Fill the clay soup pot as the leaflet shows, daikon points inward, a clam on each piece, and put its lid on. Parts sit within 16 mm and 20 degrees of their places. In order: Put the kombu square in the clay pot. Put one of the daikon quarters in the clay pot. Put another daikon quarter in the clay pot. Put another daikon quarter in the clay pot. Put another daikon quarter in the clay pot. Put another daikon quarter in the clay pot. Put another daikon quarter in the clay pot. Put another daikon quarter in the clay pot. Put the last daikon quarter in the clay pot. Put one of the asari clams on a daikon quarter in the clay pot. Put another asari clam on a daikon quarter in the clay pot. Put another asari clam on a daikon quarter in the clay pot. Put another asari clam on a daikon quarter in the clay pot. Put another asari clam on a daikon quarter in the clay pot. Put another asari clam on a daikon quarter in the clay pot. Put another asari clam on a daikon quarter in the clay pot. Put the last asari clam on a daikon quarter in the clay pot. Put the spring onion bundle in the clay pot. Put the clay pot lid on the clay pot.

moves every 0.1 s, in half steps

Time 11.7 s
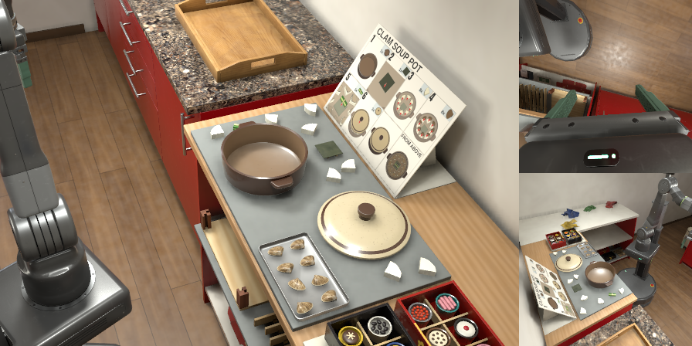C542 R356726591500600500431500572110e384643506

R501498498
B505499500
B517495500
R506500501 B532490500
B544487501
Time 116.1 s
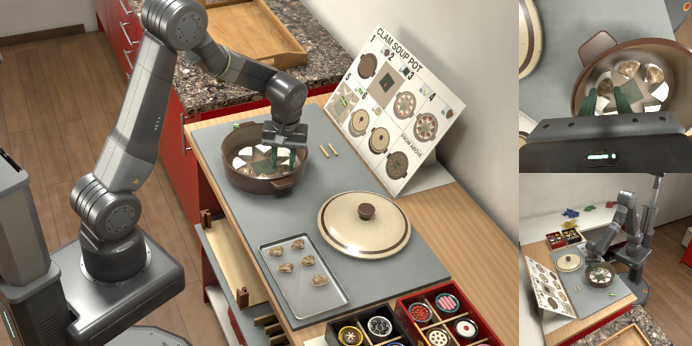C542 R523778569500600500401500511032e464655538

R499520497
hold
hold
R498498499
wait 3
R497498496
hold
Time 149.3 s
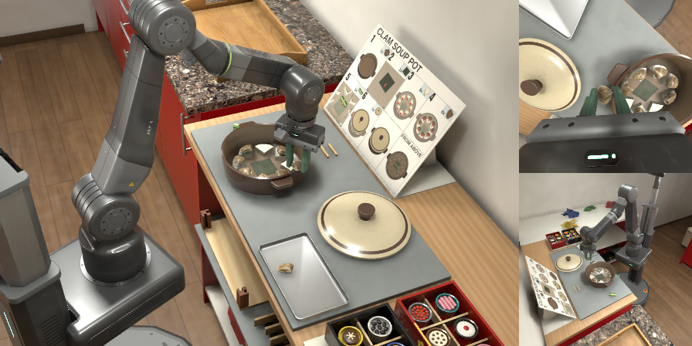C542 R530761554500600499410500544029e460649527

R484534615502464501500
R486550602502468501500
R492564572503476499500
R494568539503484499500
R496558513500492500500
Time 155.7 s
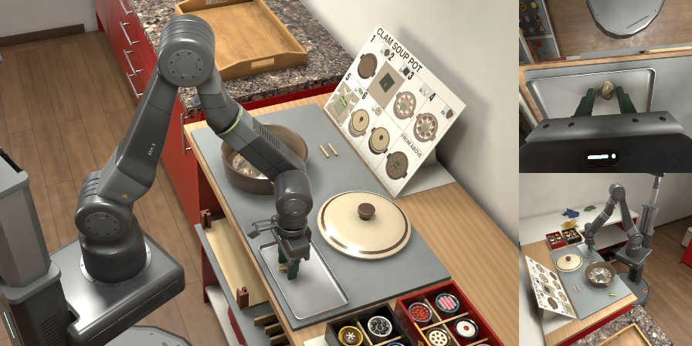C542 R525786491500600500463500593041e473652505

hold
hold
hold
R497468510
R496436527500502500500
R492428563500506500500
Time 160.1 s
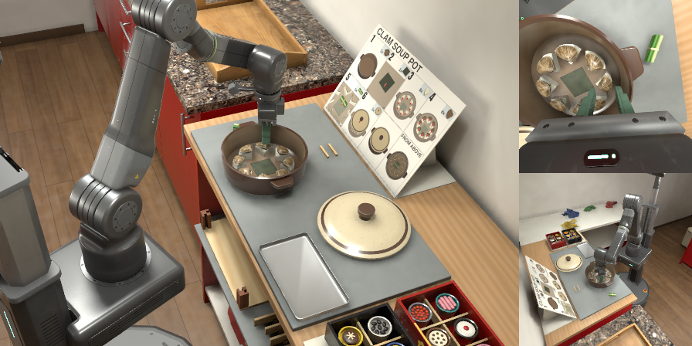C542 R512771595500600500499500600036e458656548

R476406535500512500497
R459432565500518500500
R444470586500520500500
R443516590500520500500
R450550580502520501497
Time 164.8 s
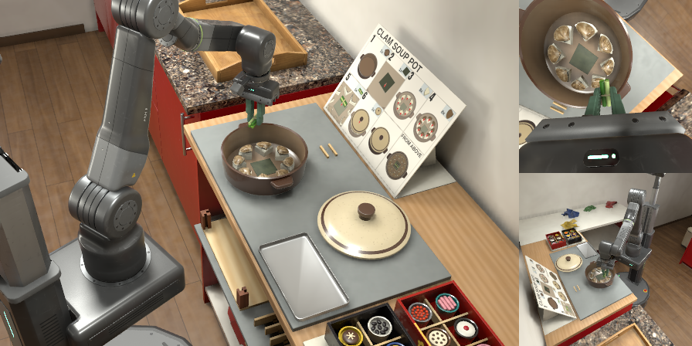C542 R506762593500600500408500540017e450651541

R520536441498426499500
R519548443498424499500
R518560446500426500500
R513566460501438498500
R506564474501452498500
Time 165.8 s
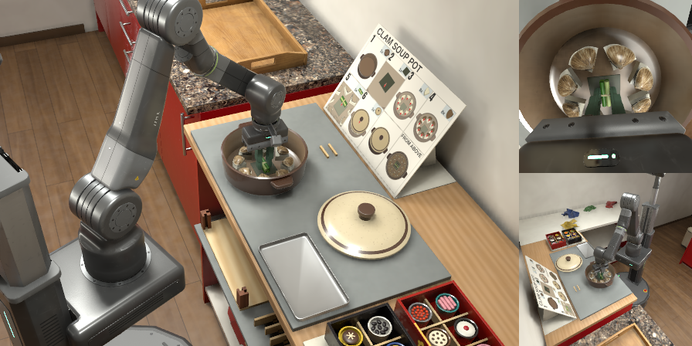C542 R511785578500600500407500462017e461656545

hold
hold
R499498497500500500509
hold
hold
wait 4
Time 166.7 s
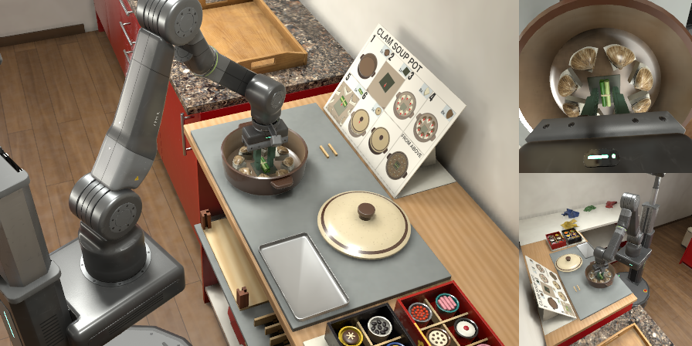C542 R511785578500600500407500462026e461656545

hold
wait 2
R502468496500502500500
R509436491
R529418472501506498500
R552422454500512500539
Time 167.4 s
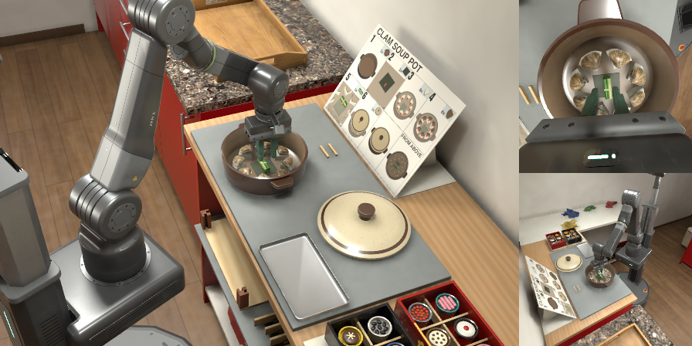C542 R514774575500600500406500465026e457652538

R569436440500516500500
R580452432500516500500
R584466428500518500500
R585476426498520499500
R586484424498520499500
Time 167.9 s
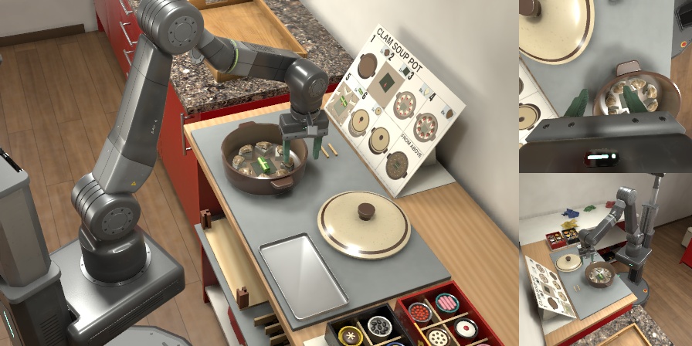C542 R536761558500600500402500481065e464652529

R586490424500520500500
R587496422500520500500
R586500424498518499500
R584504428499516497500
R577508433499514497500
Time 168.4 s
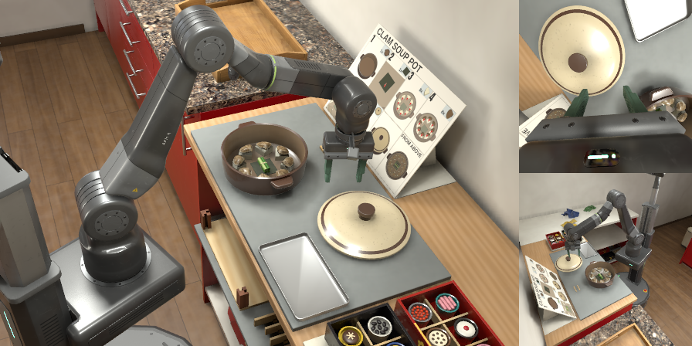C542 R560761538500600500400500498065e480658524

R564510442498510499500
R548514457500506500500
R528522476
R508526493
R498516499
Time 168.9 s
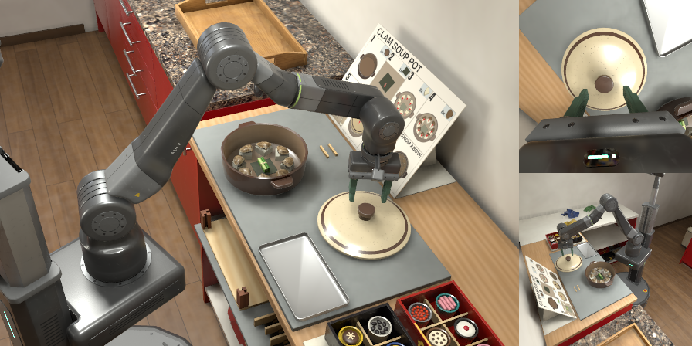C542 R572766528500600500400500503065e490665522

hold
hold
R497498501
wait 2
R496498503
hold
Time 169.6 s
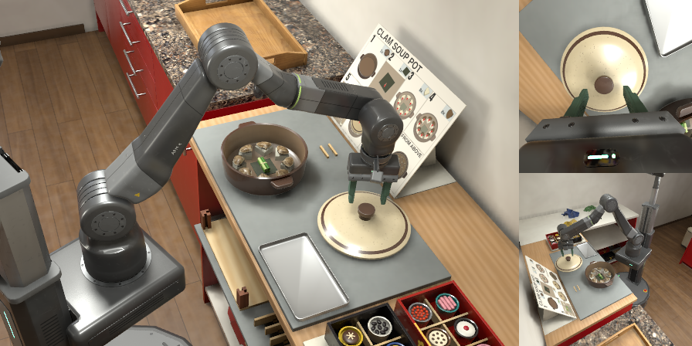C542 R572767528500600500400500503065e490665522

R495498502
hold
hold
hold
R501518498
R502538496
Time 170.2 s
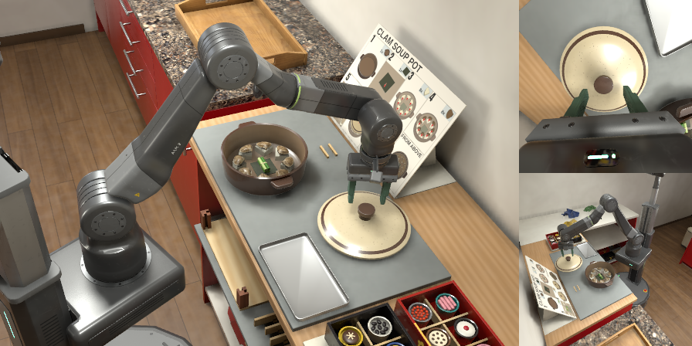C542 R572768528500600500400500503065e490665522

R502542496
R498532499
R497516501
R497504501
hold
R498498499500500500460
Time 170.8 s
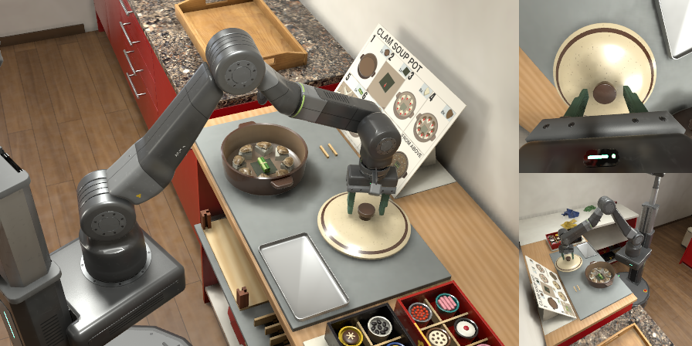C542 R572776528500600500400500503065e494668523

R498498499500500500460
R497498501500500500460
hold
R497496501498500499460
R496498498498500499460
hold
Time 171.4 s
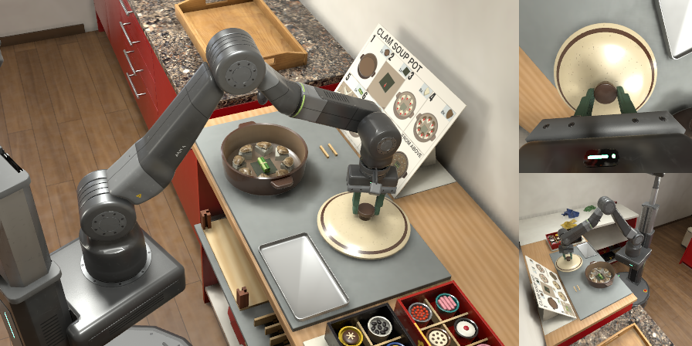C542 R572776528500600500400500503041e494668523

hold
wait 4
R492464503
R484430510
R467410526501500498500
R448412542
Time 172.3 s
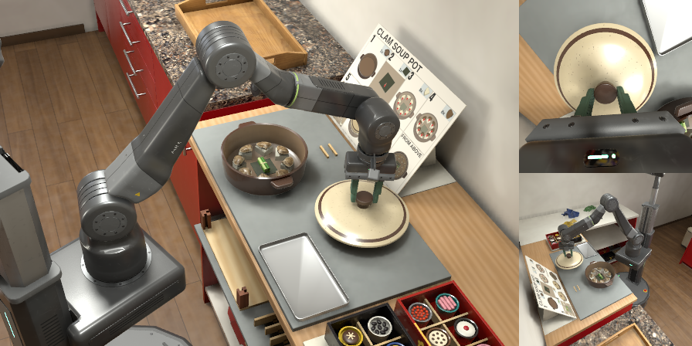C542 R569765530500600500400500503041e487663523

R433426554
R425444561
R421460566
R418468567
R416476568
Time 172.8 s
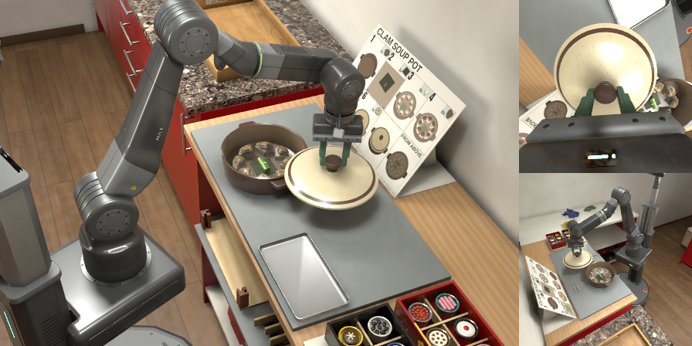C542 R549752547500600500400500503041e468653525

R416480568
R416486568
R415490569
R415492569
R417496569
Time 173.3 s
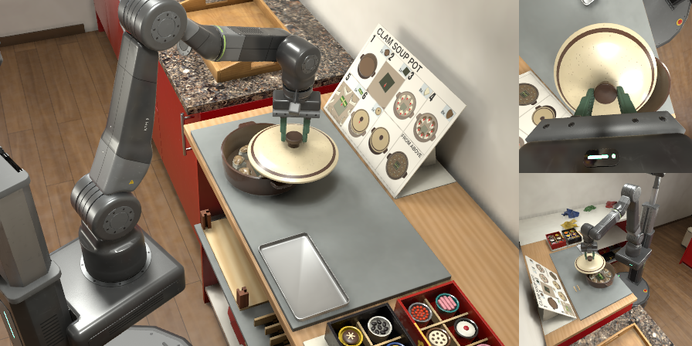C542 R527749565500600500400500503041e454648527

R422500564
R432506556
R452520539
R472534520
R488538507
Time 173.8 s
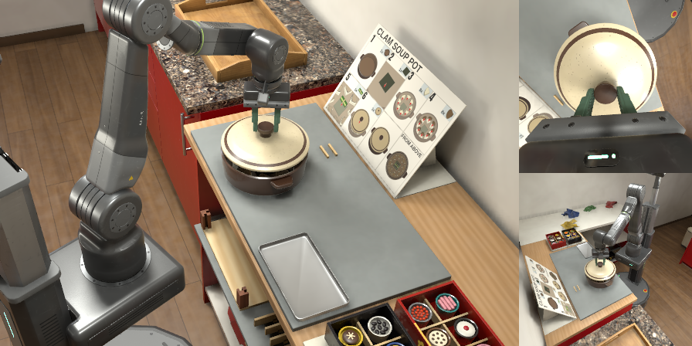C542 R511755578500600500400500503041e448647531

R497530501
R499514497
R499502497
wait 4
R499496497
hold
hold
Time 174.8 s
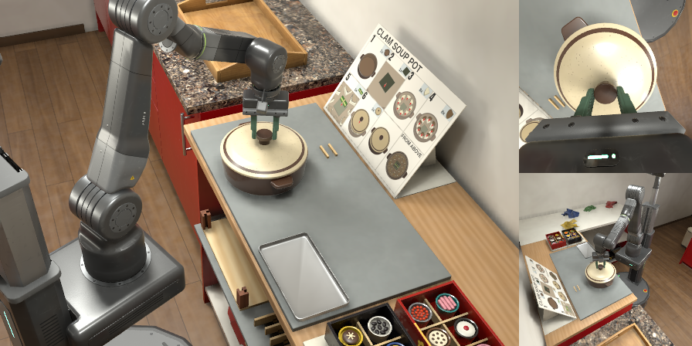C542 R511760578500600500400500503041e450648533

R501500498500500500522
hold
R499500497
hold
hold
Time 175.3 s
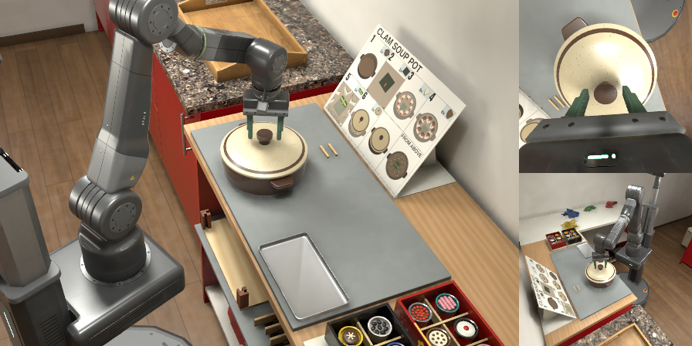C542 R511760578500600500400500503063e450648533

hold
R498482499
R497452496
R491420491
R483400485
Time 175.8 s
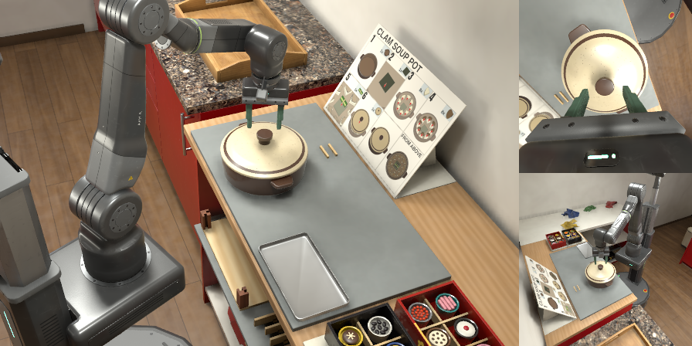C542 R510748577500600500400500503063e446646529

R477398480
R469410472
R468428469500500500500
R469448472
R477470480
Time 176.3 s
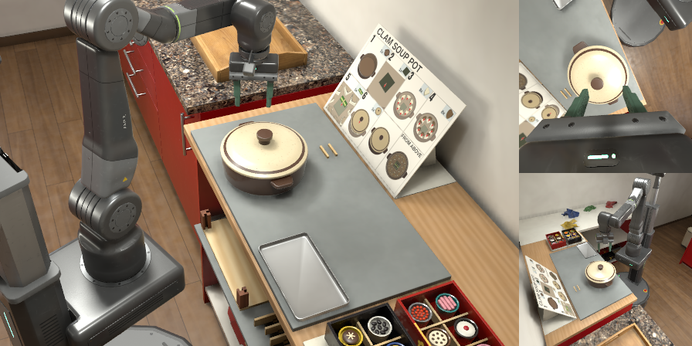C542 R503728570500600500400500503063e434642515

R489488490
hold
R500500500
hold
hold
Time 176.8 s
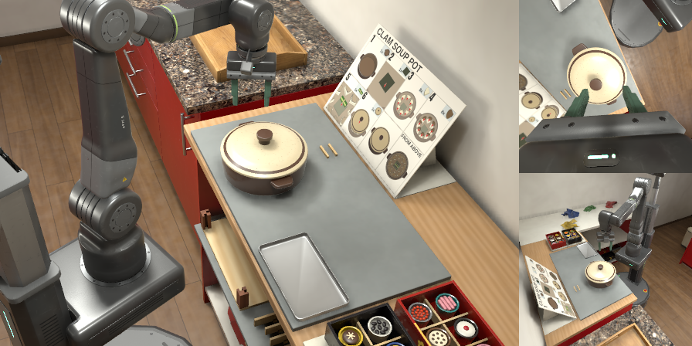C542 R502727569500600500400500503063e433641514

hold
hold
hold
hold
hold
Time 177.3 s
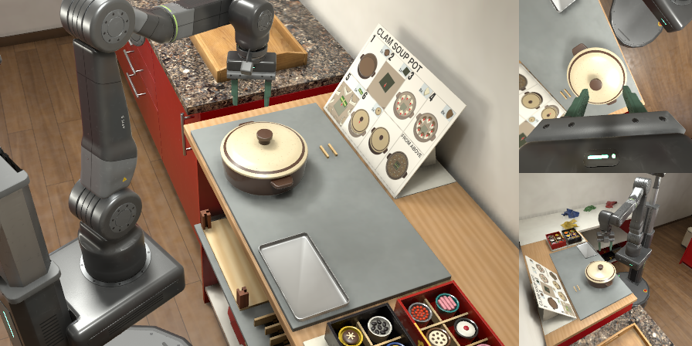C542 R502727569500600500400500503063e433641514

done
